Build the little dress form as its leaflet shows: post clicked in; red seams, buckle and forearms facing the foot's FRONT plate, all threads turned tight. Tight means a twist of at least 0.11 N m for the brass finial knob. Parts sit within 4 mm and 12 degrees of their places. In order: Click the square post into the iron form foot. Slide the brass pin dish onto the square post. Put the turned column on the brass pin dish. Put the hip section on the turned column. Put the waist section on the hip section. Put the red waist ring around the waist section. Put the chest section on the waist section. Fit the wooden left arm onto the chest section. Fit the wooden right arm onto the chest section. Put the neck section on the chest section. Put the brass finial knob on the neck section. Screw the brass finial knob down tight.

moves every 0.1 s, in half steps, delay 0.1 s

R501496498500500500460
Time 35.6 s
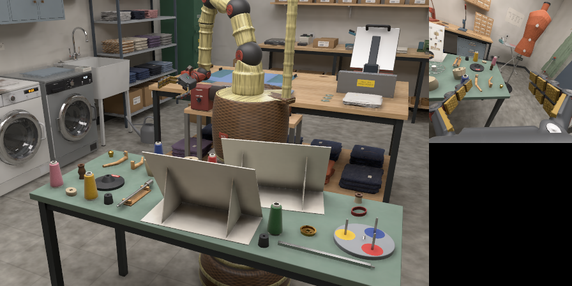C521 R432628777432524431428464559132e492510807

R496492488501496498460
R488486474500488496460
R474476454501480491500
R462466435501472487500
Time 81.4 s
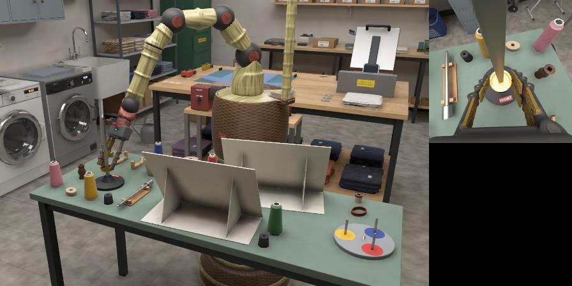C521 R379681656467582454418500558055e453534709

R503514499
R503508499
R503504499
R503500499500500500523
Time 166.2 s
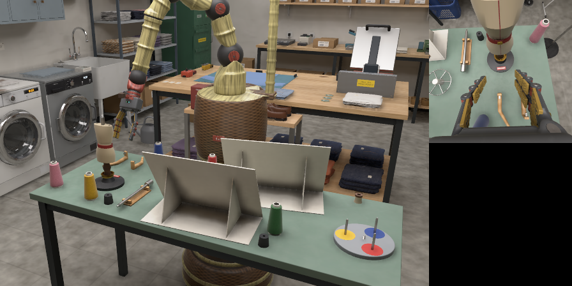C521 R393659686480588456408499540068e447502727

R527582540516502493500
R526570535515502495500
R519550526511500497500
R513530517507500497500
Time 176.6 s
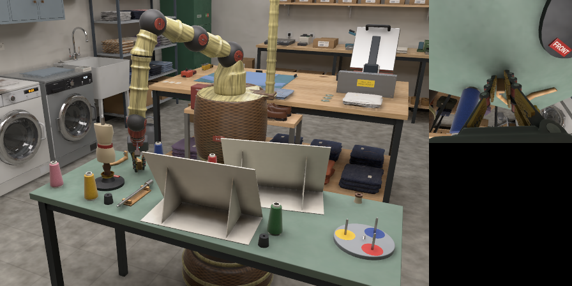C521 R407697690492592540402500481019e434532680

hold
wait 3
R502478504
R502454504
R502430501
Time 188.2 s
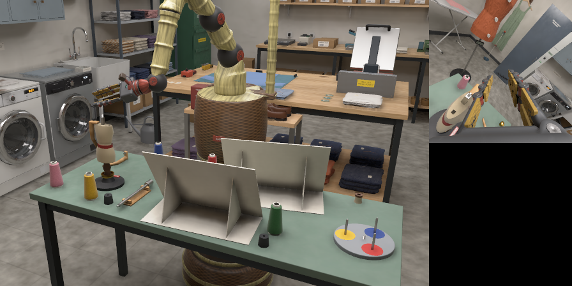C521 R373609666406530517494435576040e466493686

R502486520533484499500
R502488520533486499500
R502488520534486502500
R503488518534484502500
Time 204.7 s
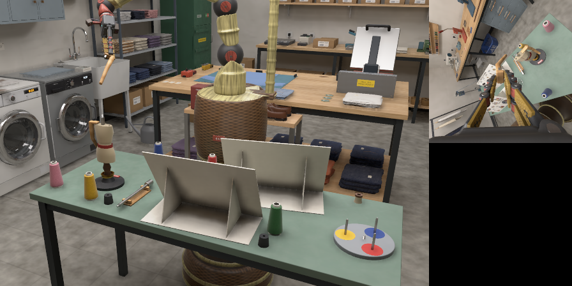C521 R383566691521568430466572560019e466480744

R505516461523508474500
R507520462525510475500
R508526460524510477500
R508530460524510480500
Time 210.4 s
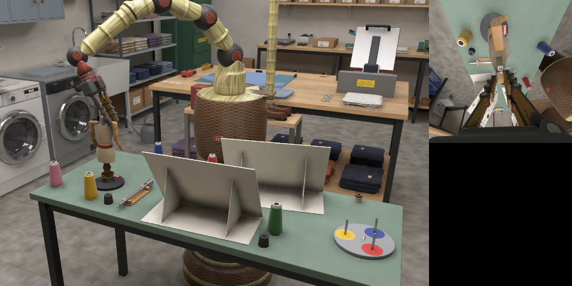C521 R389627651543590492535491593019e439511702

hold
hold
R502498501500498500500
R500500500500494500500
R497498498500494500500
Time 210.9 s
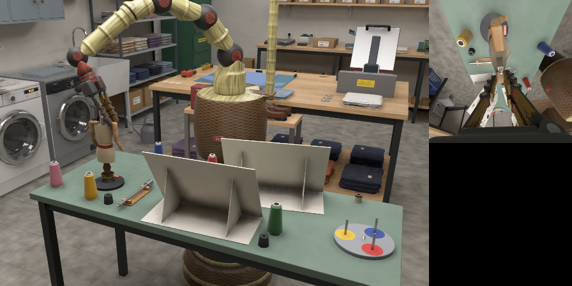C521 R389627651543590493534491594019e439512702

R497496498500494500500
R500500500497494501500
R503502502496494502500
R503502502496492502500
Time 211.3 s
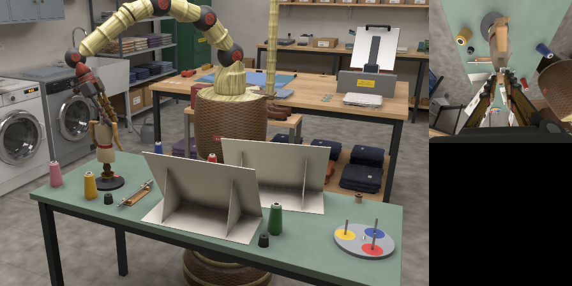C521 R388628650544590495530491595019e437514701

R504500500496490500500
R504500500
R504500500498498499521
Re482480487
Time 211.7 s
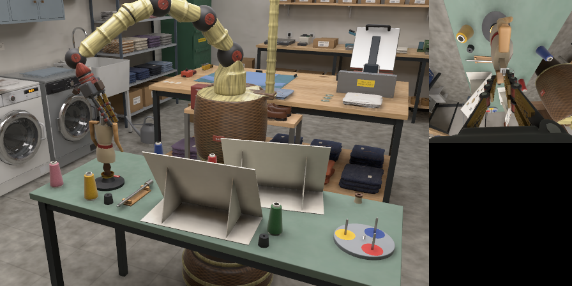C521 R389628651544590495525493597019e437514701

R504500500499500502500
hold
hold
Re480488487
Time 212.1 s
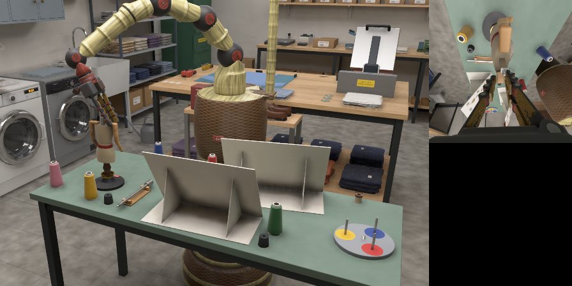C521 R389628650544590495525493597026e438514701

Re480488487
Re480488487
Re480488487
hold
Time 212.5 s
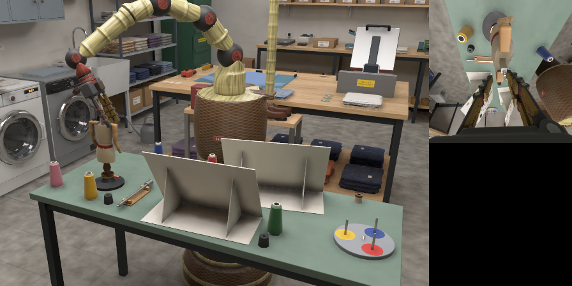C521 R389628651544590495525494597039e438514701

hold
R504496500501504503500
R504494500501508505500
R506494501502512508500
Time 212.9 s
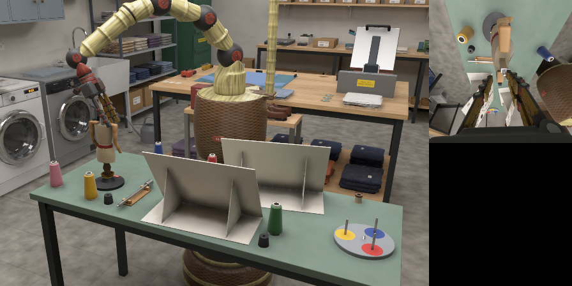C521 R389628650543590494527494596040e438513701

R507492500502514508500
R507492500502510508500
R506494501501508505500
hold
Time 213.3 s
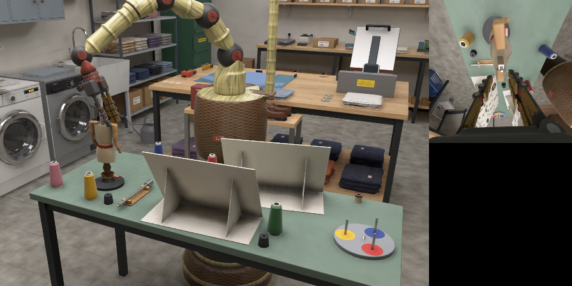C521 R390628650537593492535494593041e442509702

hold
hold
hold
R498492499
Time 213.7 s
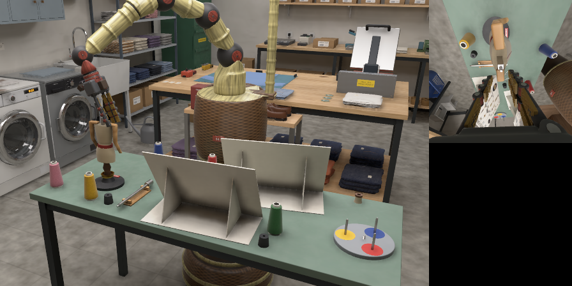C521 R389628650536593492536494593041e442508702

R497492498
R502498501
R509504505
Re480486487
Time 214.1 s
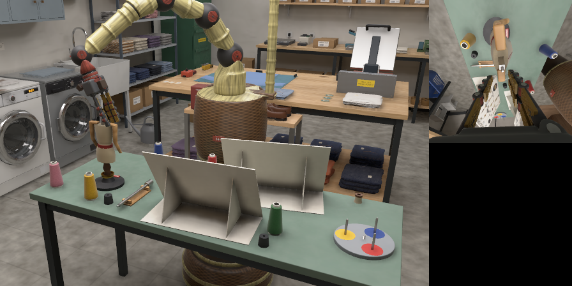C521 R389628650536593492536494593041e442509702

R503498502500502500500
hold
R503496502500500500469
R503496502
hold
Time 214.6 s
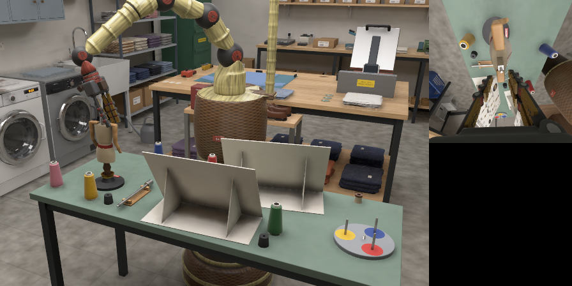C521 R389628650537593492537494593041e442509702

hold
hold
hold
hold
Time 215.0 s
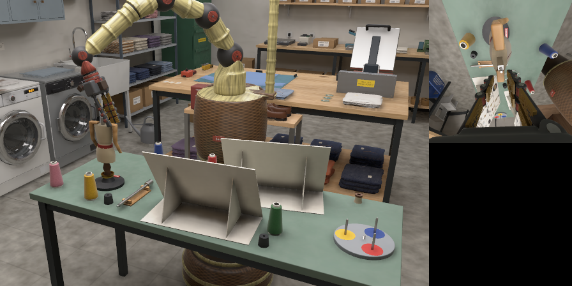C521 R389628650537593492537494593030e442509702

hold
hold
hold
hold
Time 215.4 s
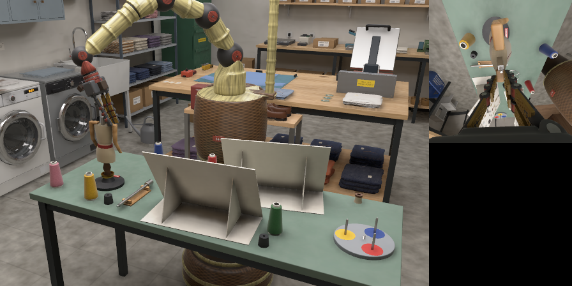C521 R389628650537593492537494593019e442509702

hold
hold
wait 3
R501494503500498496500
R498494503500494493500
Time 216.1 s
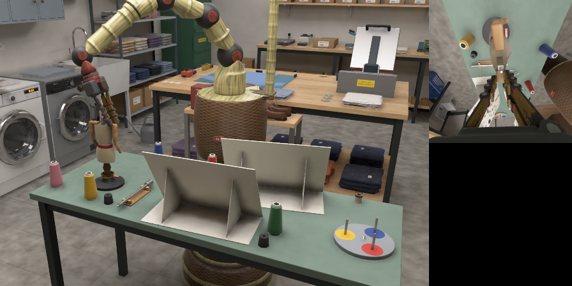C521 R389628650537593492537493593019e442509702

R498496503501494491500
R499498502500494493500
R499500502499492497500
R502500501498490499500
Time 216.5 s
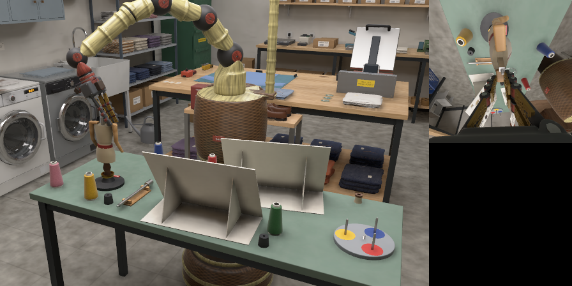C521 R389628650543590494532491594019e438512701

R503498499497490501500
R503498499496492500500
R503500499
R503500499497498501521
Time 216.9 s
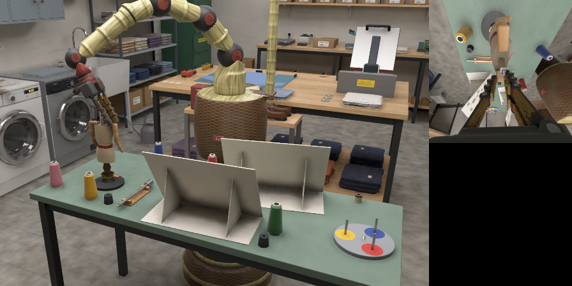C521 R389628651545589495526492596019e437514700

Re487482487
Re487482487
Re487482487
hold
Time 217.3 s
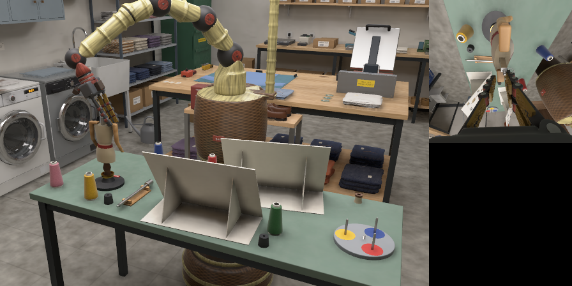C521 R389628650544589495525493596026e437514700

hold
Re486482489
Re486482489
hold
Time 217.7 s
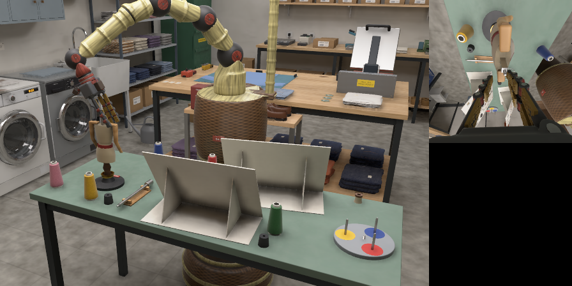C521 R389628650544589495525493597039e437514701

Re485482486
Re485482486
Re485482486
Re485482486
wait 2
R501484503500508500500
R499468502500516500500
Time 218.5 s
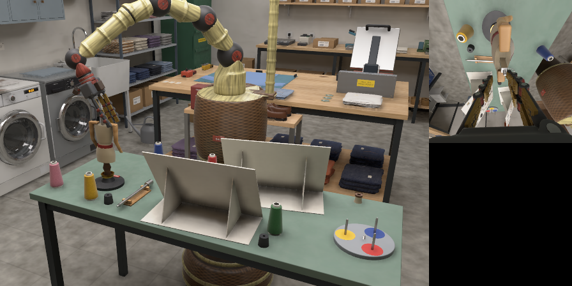C521 R389628650544589494526493596039e438514701

R497450501498526499500
R499440497499530497516
R514440481495518501500
R533452462490502505500
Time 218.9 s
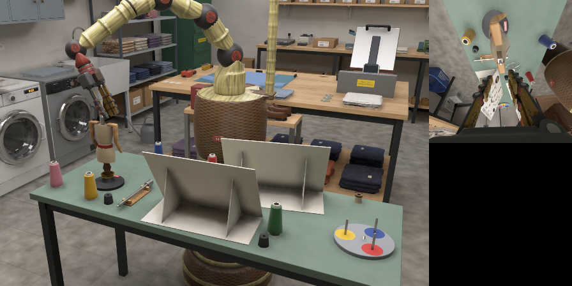C521 R388618649543589485543494590040e440508705

R554464439486488508500
R566470426483478508500
R571472422482472510500
R571472422481472512500
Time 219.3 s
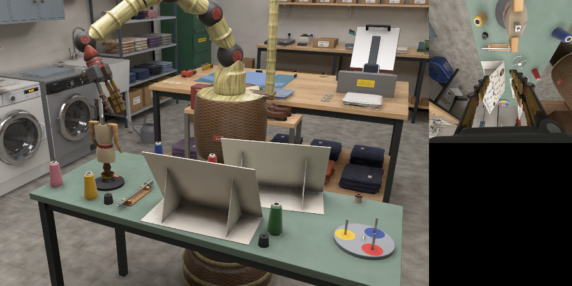C521 R400611635540590480533506594056e449501703

R572474424479472511500
R574474428479472511500
R578476430479472511500
R582476431479472511500
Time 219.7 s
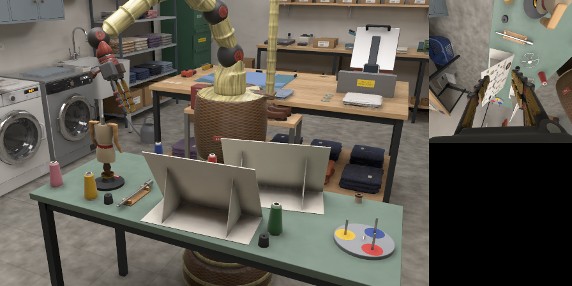C521 R415606618536590475511522597056e459495698

R585478434482474510500
R588480437482474510500
R589482439482474510500
R591482443482476510500
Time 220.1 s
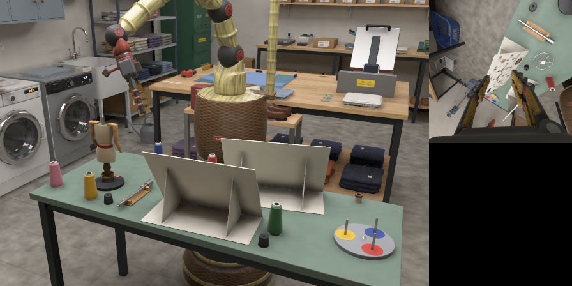C521 R434602603535589470489535593056e470491695

R593482447482476510500
R594484450482476510500
R596486453483476508500
R599486457483474508500
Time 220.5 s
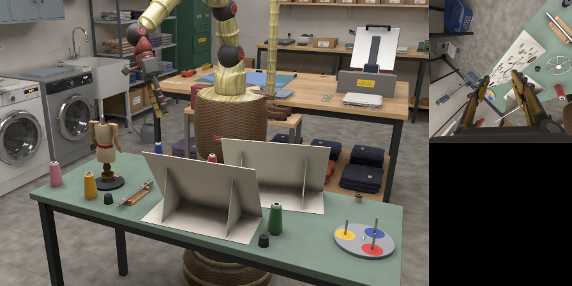C521 R454599591533588466469545584056e480488693

R601488461482474510500
R600490463482476510500
R601492468483478508500
R603492474485478509500
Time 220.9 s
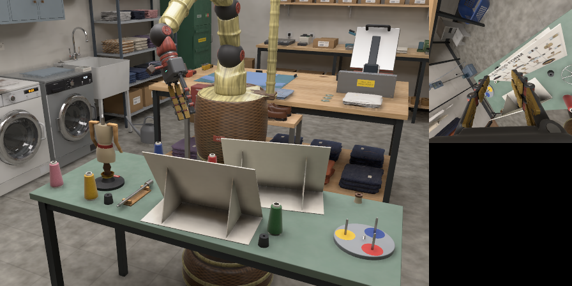C521 R476598582533586461450551570056e490486693

R603492476485478509500
R604494479485478509500
R604498484485478509500
R604496486485478509500
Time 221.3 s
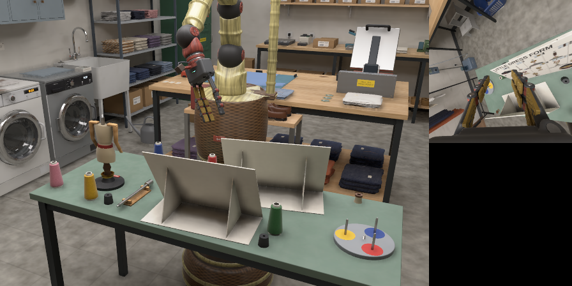C521 R500597576533584457436553555056e499484693

R606500492485478509500
R605500496485478509500
R603500500485478509500
R604502503485480509500
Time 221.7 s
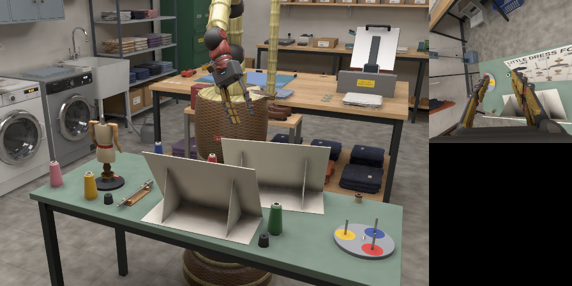C521 R523598574534582454423553537056e509484694

R605502505487480511500
R606504511488480512500
R604506514487480511500
R604506517487480511500
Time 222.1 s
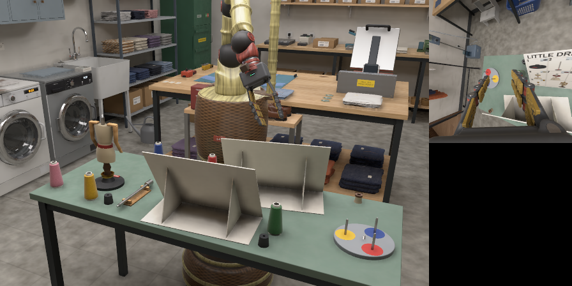C521 R547600574534580451414548520056e517484695

R602506520487480511500
R602510525487480511500
R602512529488482512500
R601510531488482512500
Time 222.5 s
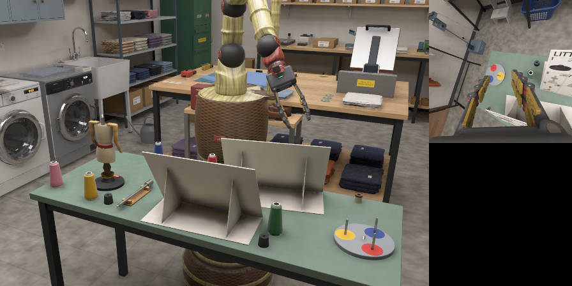C521 R570602579534578448409541502056e526485697

R599512534488480512500
R596512538487480511500
R596514542487482513500e545516504
R597514545487482513500
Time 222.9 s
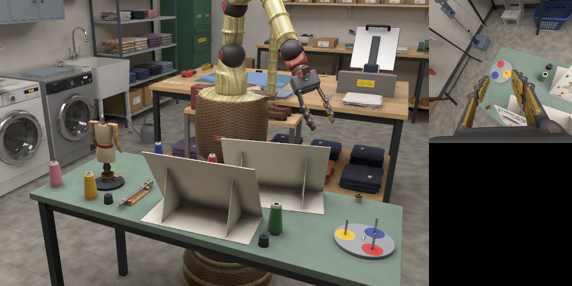C521 R592606586533577445406531486056e535486698

R596514547487482513500
R594518550489482514500
R594522553489482514500e570496484
R594522557489482514500
